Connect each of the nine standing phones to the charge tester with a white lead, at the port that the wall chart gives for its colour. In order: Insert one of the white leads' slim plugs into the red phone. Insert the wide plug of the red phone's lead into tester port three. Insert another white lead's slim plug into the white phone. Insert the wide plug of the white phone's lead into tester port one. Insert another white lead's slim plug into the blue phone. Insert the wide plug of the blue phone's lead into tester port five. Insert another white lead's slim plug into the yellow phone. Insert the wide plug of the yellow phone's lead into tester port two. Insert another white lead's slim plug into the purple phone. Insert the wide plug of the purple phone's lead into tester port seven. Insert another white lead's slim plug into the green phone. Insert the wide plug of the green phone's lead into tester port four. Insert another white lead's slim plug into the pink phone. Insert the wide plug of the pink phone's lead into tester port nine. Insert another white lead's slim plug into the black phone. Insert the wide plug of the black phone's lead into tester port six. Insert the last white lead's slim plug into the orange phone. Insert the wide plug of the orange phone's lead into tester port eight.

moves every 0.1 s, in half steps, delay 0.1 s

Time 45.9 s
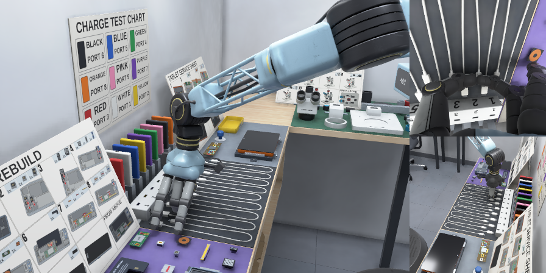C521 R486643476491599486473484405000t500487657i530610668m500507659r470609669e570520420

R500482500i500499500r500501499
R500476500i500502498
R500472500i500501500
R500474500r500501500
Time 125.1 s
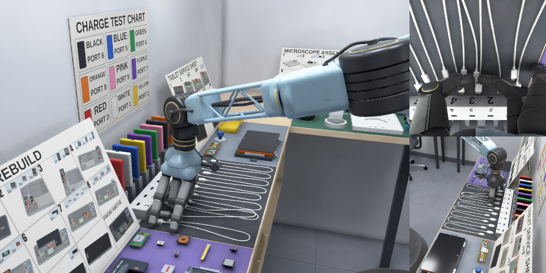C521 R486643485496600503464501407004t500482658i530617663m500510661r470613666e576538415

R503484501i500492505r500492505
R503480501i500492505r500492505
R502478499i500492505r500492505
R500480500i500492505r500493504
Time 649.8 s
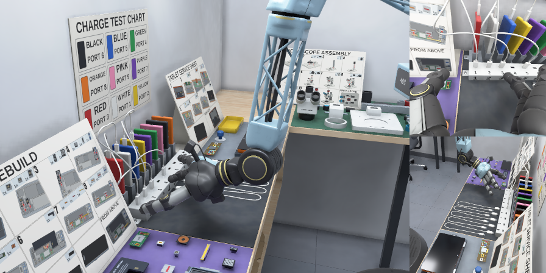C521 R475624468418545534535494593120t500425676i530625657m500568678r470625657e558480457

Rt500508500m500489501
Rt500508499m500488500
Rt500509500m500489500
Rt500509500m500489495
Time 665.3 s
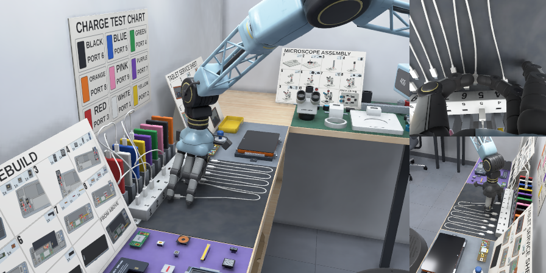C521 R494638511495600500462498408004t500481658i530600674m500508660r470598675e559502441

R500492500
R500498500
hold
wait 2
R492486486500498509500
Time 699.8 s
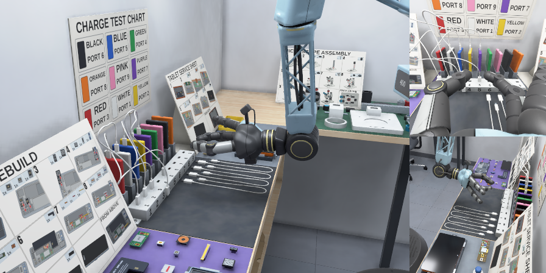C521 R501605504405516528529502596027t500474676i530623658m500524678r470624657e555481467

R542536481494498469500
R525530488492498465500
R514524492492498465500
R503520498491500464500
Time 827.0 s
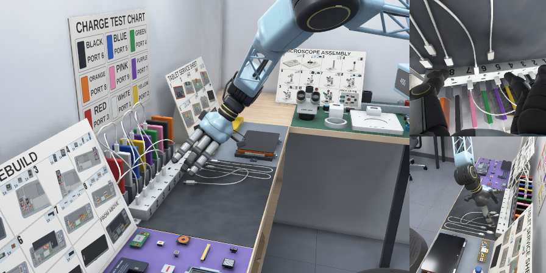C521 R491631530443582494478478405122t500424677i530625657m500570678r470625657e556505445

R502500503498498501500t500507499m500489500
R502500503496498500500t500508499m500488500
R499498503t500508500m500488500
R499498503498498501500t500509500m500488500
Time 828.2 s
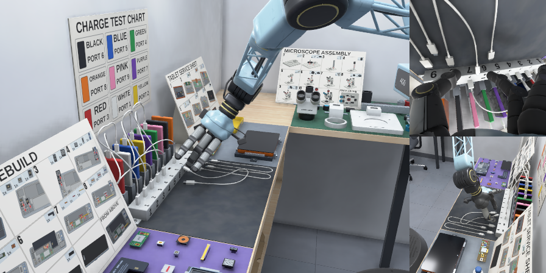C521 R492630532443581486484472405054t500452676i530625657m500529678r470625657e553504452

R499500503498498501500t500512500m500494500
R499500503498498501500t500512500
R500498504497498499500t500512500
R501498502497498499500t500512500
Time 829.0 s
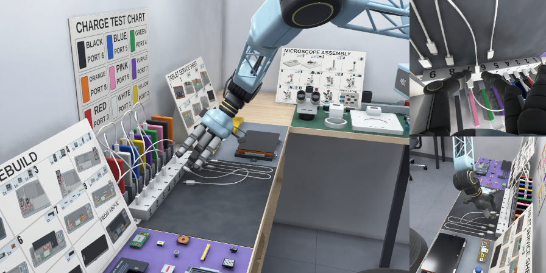C521 R492629532443580482486469406018t500473675i530624658m500515676r470624657e552504455

hold
R502502503494494501500t500501500m500500499r500501500e491510517
R501504506488488502500t500502500m500501500
R500506509483486503500
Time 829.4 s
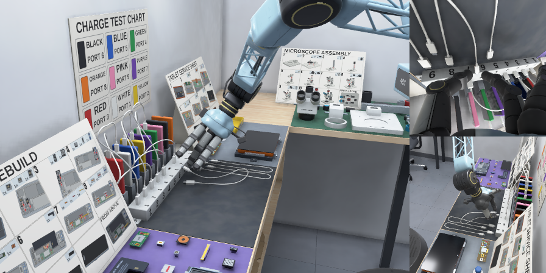C521 R492629532443580480488468406018t500477676i530625657m500518678r470625656e551505456

R502506508483486503500
R501504506483486503500r500502498
R501504506483486503500
R501506506483486503500
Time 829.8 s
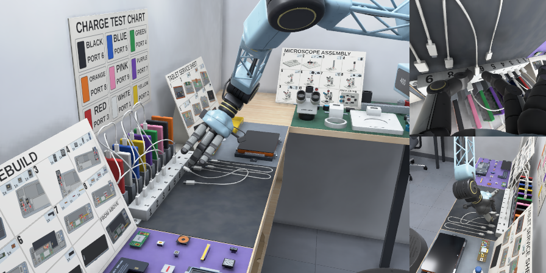C521 R492631533445576465498457410017t500478676i530625657m500518678r470623659e547507468

R502506508483486503500
R500504509485484502500
R499504507485484502500
R501506506484486504500
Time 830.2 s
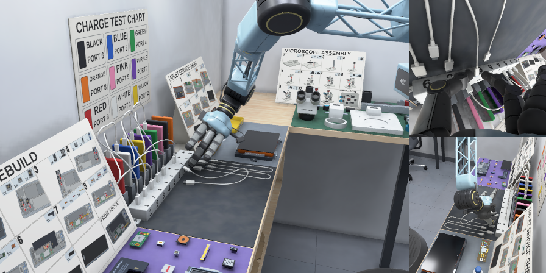C521 R492632534448570451508447416017t500478676i530625657m500518678r470623659e543511480

R501506506484488504500
R500502504489492501500
hold
hold
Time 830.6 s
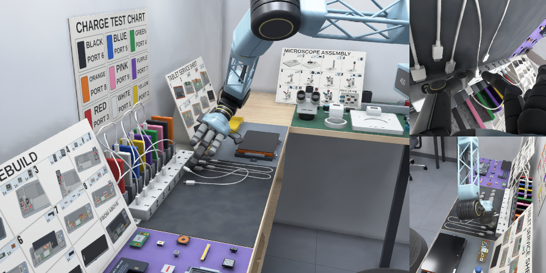C521 R493632535451563440517439422017t500478676i530625657m500518678r470623659e541515489

hold
hold
Rt500505500
hold
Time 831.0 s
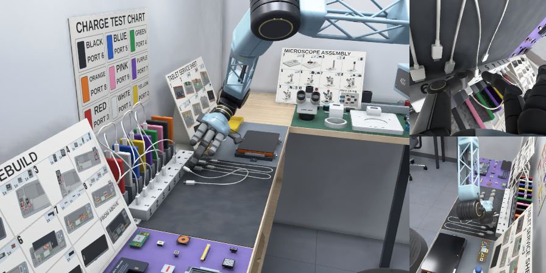C521 R493632535451563440517439422017t500479676i530625657m500518678r470623659e541515490

hold
hold
hold
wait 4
R494506494503512498500e503498473
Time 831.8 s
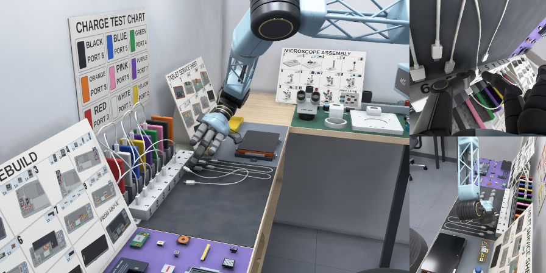C521 R493632535451563440517439422012t500483676i530625657m500518678r470623659e541515489

R489512488505522497500
R488514484503516498500
R490512490502506499500
R492512493
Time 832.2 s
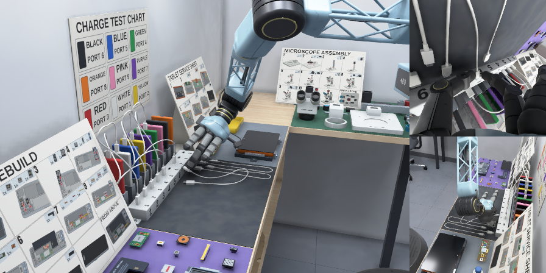C521 R490635533447565447507441420012t500483676i530625657m500518678r470623659e542514484

R492508491
R496506493
R496504498
hold
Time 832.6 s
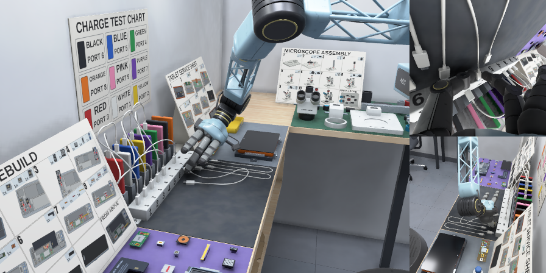C521 R489637532447566447507441420012t500483676i530625657m500518678r470623659e542515483

R499500498
hold
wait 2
R504496502
R506492503
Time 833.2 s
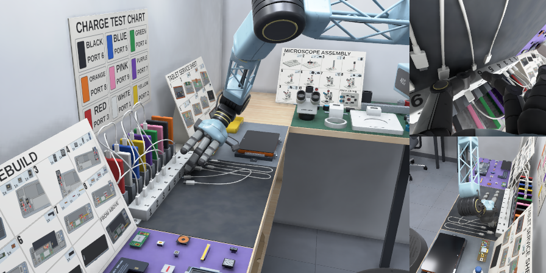C521 R489637532447566447507441420012t500483676i530625657m500518678r470623659e542515483

R511488507
R516484512
R516482516
R512482514
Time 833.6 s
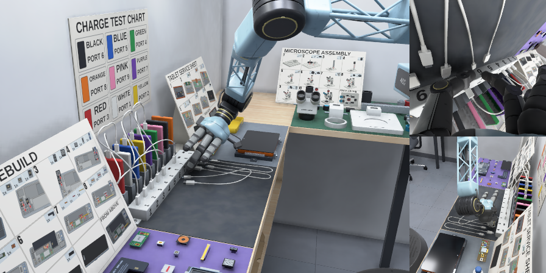C521 R491634533446566447507441420012t500483676i530625657m500518678r470623659e542513484

R508490507
R504496502
hold
hold
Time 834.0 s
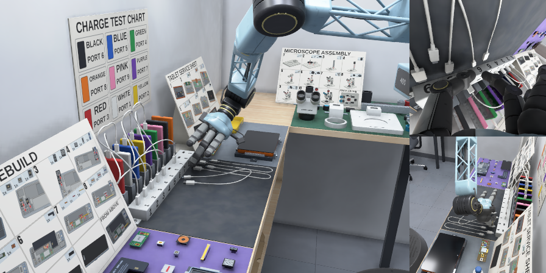C521 R493632535446566447507441420012t500483676i530625657m500518678r470623659e542512485

R498498497511500491500t500501500m500499500r500502498
R495494491524498482500t500505500m500495500
R494492485529496479500e520486413
R493492488529496479500t500505500m500495500e521494412
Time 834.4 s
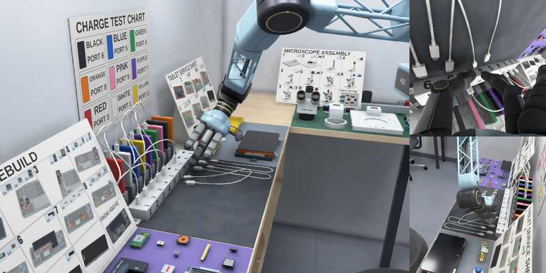C521 R492631534453575454504449414008t500485676i530625657m500516678r470622659e544510479

R494492490529498479500t500505500m500495500
R493492488531498478500m500495500
R493494488531496478500m500495500
R493494488529496479500t500501500m500498500
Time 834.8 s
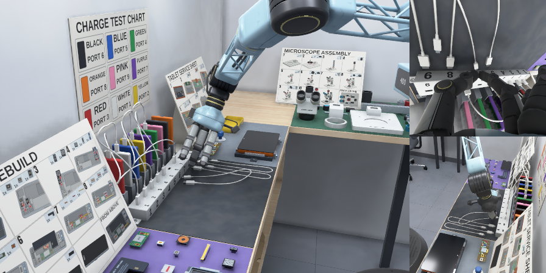C521 R492630532467590471499469405000t500490676i530625657m500511678r470622659e548509462

R493494488529498479500t500504499i500498502m500495498r500501499
R493494488531498478500i500493506m500495498r500499501
R493494488531496478500i500493506r500497502e529534433
R491496489528496480500i500493506m500495498r500497503e524542445
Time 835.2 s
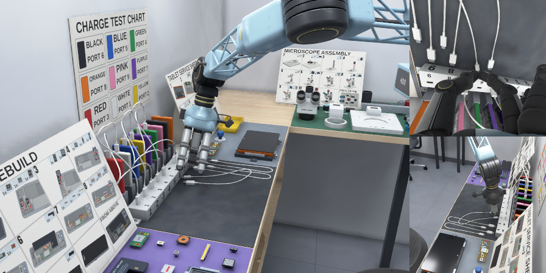C521 R491629530482598490499490401000t500491676i530621660m500510678r470621660e553512448

R491508489518498487500i500494504r500497502
R490520490r500495504
R493518495i500497502
Ri500497502r500495503
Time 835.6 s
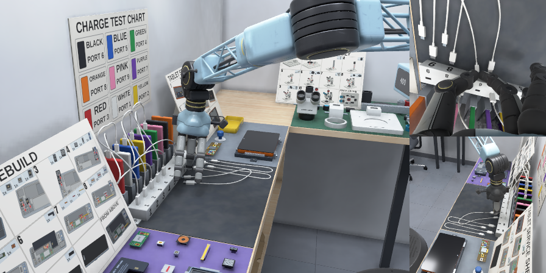C521 R489632528490599500500500400000t500491676i530614665m500510678r470616664e557519440

Rt500503498i500497502r500498501
Ri500497502m500496498r500498501
Rt500502498r500498501
hold
Rt500502499
hold
R500502500
R498512501500502500500
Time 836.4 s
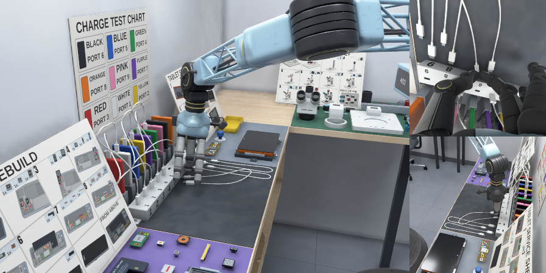C521 R489632528490599500500500400000t500490676i530611668m500510678r470610668e557519440

R496524505
R498526504
R499520503
R501510502
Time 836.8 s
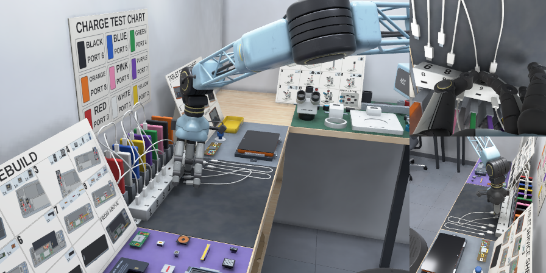C521 R488636529490599500499500400000t500490676i530611668m500510678r470610668e556522441

R500508500t500502499
R500506500m500497499
R500504500
hold
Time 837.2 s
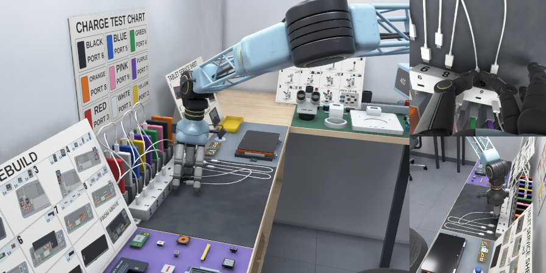C521 R488638529490599501499500400000t500490676i530611668m500510678r470610668e556523441

hold
hold
R505500502
R513500502
R520500503500504500500
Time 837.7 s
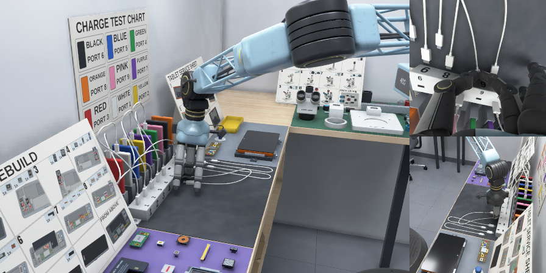C521 R489638529490599501499500400000t500490676i530611668m500510678r470610668e556523441

R523498503500506500500
R526500506500508500500
R530500508500510500500
R532500507500512500500e506502490
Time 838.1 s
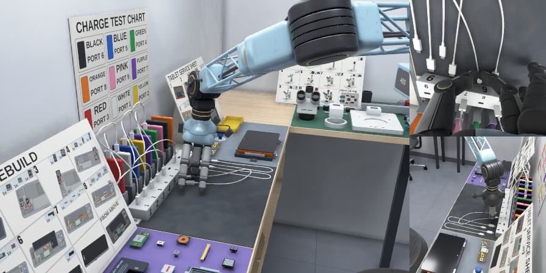C521 R494638530489599501494500400000t500490676i530611668m500510678r470610668e557522440

R531500510500512500500
R529500511499510498500
R523500508499508498500
R515500506
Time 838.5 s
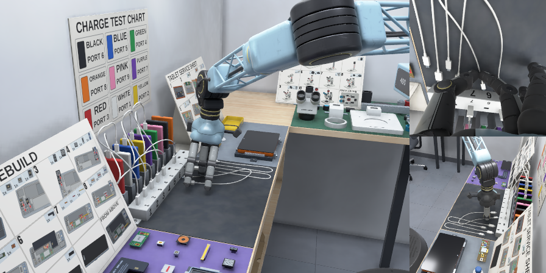C521 R500638532490599501486500401000t500490676i530611668m500510678r470610668e557521439

R505498502
R500492500
R500484500
R497472499
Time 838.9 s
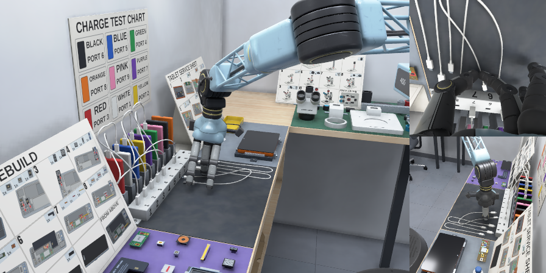C521 R501637532490599502485500401000t500490676i530611668m500510678r470610668e558520438

R494464501
R494474501
hold
hold
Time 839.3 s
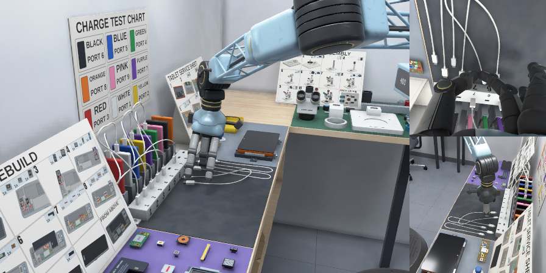C521 R501632532490599501485500401000t500490676i530611668m500510678r470610668e558517438

hold
hold
R476506495500492500500t500501499e498514501
R452510488500484500500
R441514485500482500500
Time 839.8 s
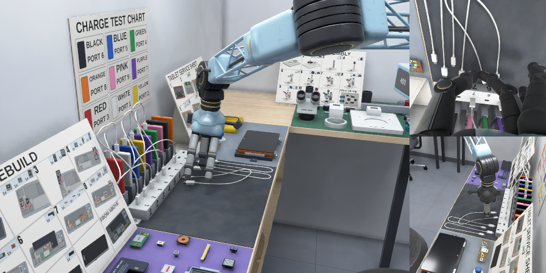C521 R499632532490599501487500401000t500490676i530611668m500510678r470610668e558518439

R445512485500484500500t500502499
R467514491500490500500
R489514497
R500510500499498503500
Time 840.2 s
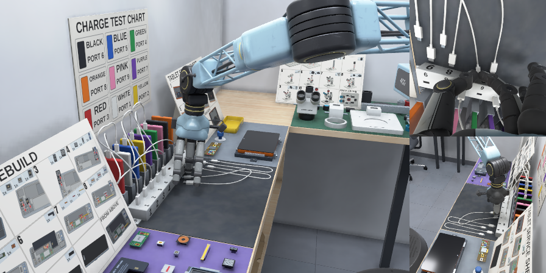C521 R488635529491600501498500400000t500490675i530611668m500510678r470610668e556521442

hold
hold
hold
R500504500
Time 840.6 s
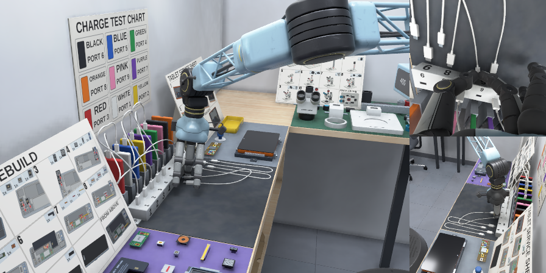C521 R488636529490599500499500400000t500490675i530611668m500510678r470610668e556522442

R499510498
R500512500
R500508500
R500506500
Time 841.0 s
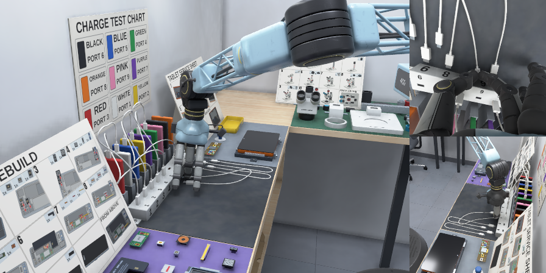C521 R488638529490599500499500400000t500490675i530611668m500510678r470610668e555523442

R500504500
Rt500504499i500501500m500495498r500501500
Rt500507497i500497502m500491496r500498502
Rt500508497i500493504m500489495r500492505
Rt500508497
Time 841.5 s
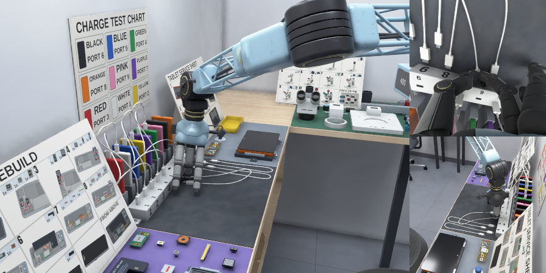C521 R488639529489599500499500400000t500491675i530610669m500510678r470610668e555523442

Ri500492504r500493504
Ri500492504r500493504
Rt500508497i500492504m500488495r500493503
Ri500494503
